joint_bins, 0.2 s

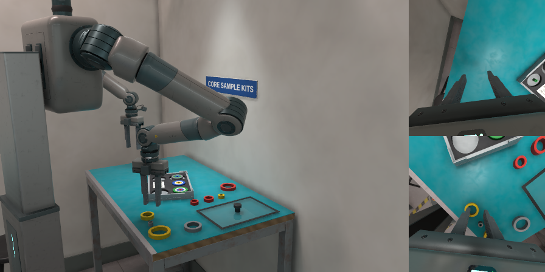R joints 57 35 -121 132 -145 78 -97, 272 -152 64, 0 0 -100, 49 -87 0, 40. L joints 85 57 -123 98 81 -53 59, 541 421 129, 0 0 -100, 26 -97 0, 64. Torso joints 918. Camera -435 -1243 612, 65 73 -22, 74 -67 -1

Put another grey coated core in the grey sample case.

124 141 117 135 111 125 120 79 128 128 128 128 128 128 128 128 128
